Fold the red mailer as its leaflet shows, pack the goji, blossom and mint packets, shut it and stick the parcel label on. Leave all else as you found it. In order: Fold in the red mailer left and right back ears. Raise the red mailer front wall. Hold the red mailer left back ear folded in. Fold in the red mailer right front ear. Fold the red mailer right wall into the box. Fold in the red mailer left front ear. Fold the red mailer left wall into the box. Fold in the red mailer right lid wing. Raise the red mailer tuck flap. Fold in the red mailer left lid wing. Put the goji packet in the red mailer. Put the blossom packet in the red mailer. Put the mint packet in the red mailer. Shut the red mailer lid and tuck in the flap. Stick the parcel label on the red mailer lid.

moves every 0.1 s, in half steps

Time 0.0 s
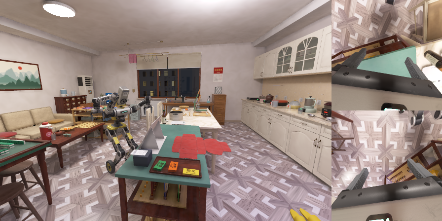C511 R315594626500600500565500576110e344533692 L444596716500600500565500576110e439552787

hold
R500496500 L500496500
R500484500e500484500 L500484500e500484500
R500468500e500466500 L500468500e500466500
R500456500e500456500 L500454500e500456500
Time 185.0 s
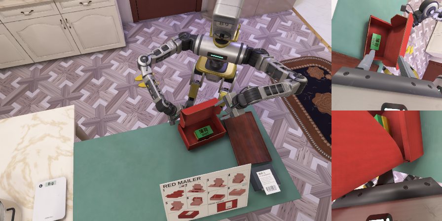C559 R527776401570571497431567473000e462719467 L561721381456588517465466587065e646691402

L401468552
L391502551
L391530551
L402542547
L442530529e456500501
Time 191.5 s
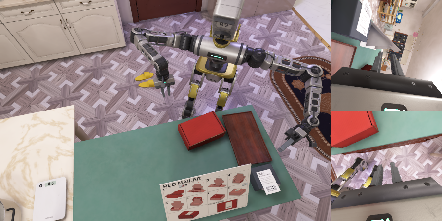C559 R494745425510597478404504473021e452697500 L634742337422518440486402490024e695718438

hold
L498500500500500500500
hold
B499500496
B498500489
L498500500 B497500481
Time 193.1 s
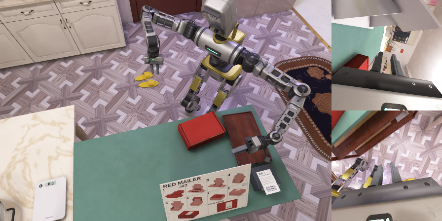C559 R476745468501597476401504511021e466697557 L574742335405517472483402495024e666718405

L500500500 B489501420
B488501418
B488501417
B488501416
L500500500 B488501417
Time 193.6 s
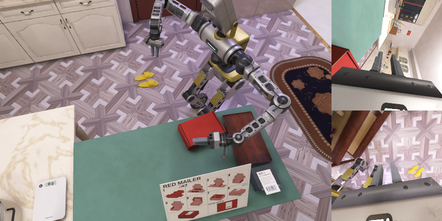C559 R475745511493597476410504543021e492697595 L523742352402517506483402501024e635718389

B488501418
B489501419
B489501421
B489501425
L502500500 B490500429
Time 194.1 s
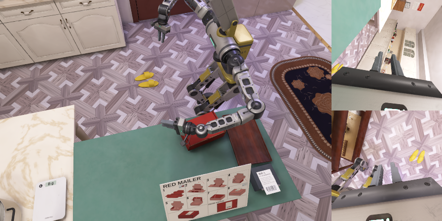C559 R484745544487597479425504566021e527697622 L487742378407517532484402506024e603718383

B491500433
B491501438
B492501444
R500500498 L502500498 B493500450
B494500456
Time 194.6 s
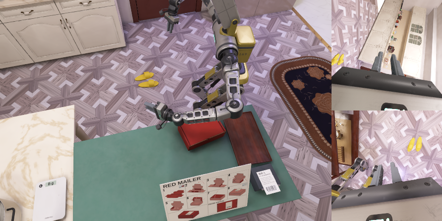C559 R500745571482597483444504583021e558697635 L462742410418517554486402510024e578718385

B494500463
L502500498 B495500471
B497500478
L500500498 B498500486
R498500498 L500500498 B499500493
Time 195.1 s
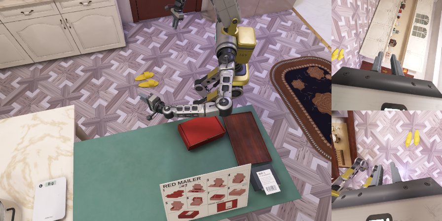C559 R509746581481597485453504588021e572697638 L454742424424517562487402511024e567718387

L502500498 B497500499
B490500500
B481500500
B472500500
B464500500
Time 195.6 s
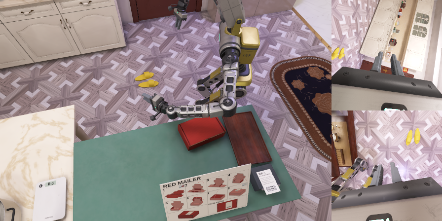C559 R516746580481597485453504588021e580697637 L462742423424517563487402511024e574718386

B456500500
B450500500
B444500500
B439500500
B435500500
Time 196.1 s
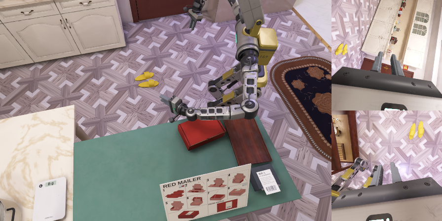C559 R544746576481597485453504588021e607697633 L489742419424517563487402511024e602718383

B433500500
B431500499
B430500499
B430500500
B431500500
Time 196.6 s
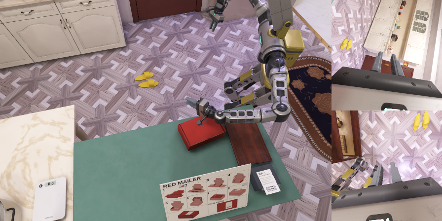C559 R581745571481597485453504588021e645697628 L527742414424517563487402511024e639718377

B433500500
B437500500
B441500500
B447500500
B453500500
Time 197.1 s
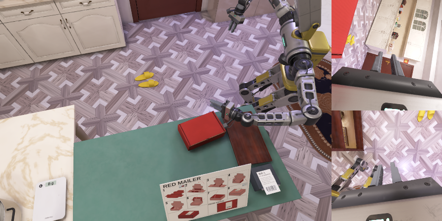C559 R614745566480597485453504588021e678697623 L560742410424517563487401511024e672718373

B460500500
B468500500
B476500500
B484500500
hold
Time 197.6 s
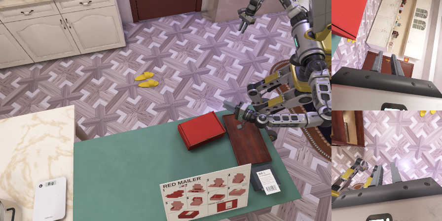C559 R630745564480597485453504588021e694697621 L575742408424517563487402511024e688718371

B501500506
B507500518
R500500498500498500500 L500502498 B512501534
L501500496 B516501548
R497500496 B520501560
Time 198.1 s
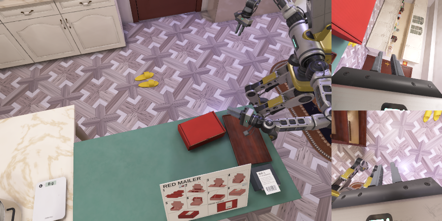C559 R620745555482597483445504583021e678697618 L580742394419517555486402510024e696718368

Re498492498 B522501567
L500500498 B524502571
B524502570
B523501567
L500500502 B520501560
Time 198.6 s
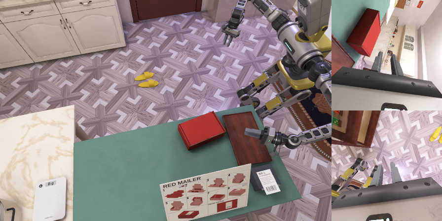C559 R596746527487597479425504566021e636696603 L599742361407517533484402506024e717717366

B516501549
B512501536
R500500502 L498500502 B507500521
hold
R501500504 L496498503 B500500501
